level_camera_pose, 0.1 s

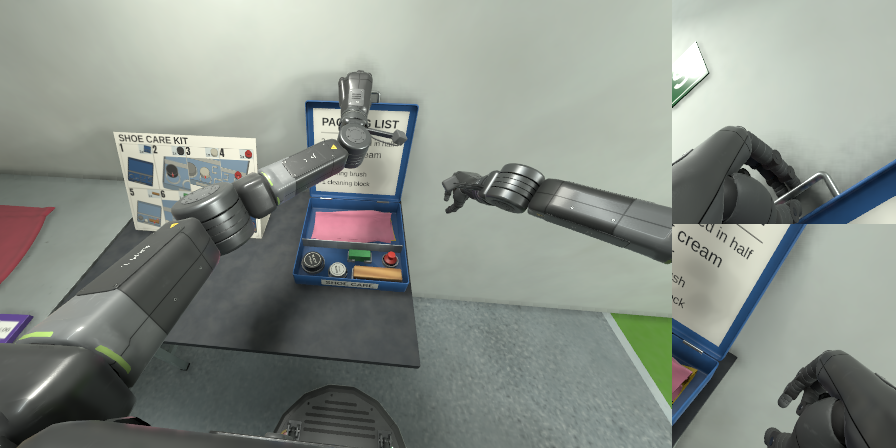R 300 470 486, -7 98 18, 9 -18 98, 12, tips 15 28 124, 15 66 125, 7 44 74, -10 40 66, -22 40 59. L 68 262 691, 9 35 93, -4 94 -35, 6, tips 15 -32 124, 24 -53 126, 6 -53 125, -10 -40 66, -21 -39 59. Base. Head 5 48. Camera 632, 0 75 66, 100 0 0
R575618372493598518509482598012t500500500i500500500m500500500r500500500l500500500 L517566423509535593496594465006t500500500i500500500m500500500r500500500l500500500 B500500500 E500500

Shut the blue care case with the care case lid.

R575618372493598518509482598013l500500499 L517566423509535593496594465000t500492498i499502498m500501498r500500498l500500499
